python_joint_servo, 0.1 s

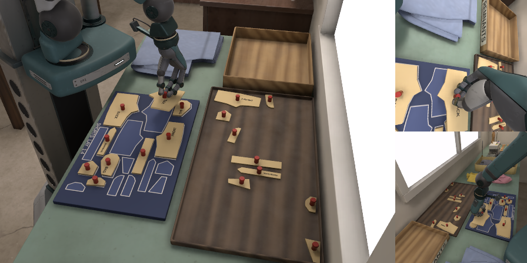R joints -21 2 137 30 -64, 369 93 95, 8 -55 -83, 17 83 -53, 7, tips 15 35 124, 24 57 125, 6 58 125. Torso joints 556. Base. Camera 1023 -493 738, -50 55 -67, 74 67 0
arm.servo_j([-0.367, 0.037, 2.398, 0.529, -1.114])
arm.gripper.move(0.007)
arm.move_thumb(0.015, 0.035, 0.124)
arm.move_index(0.024, 0.057, 0.125)
arm.move_middle(0.006, 0.058, 0.125)
torso.move(0.556)
base.move(0.000, 0.000, 0.000)

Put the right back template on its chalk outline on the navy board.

arm.servo_j([-0.370, -0.009, 2.454, 0.547, -1.188])
arm.gripper.move(0.004)
arm.move_thumb(0.015, 0.038, 0.124)
arm.move_index(0.023, 0.056, 0.125)
arm.move_middle(0.006, 0.057, 0.125)
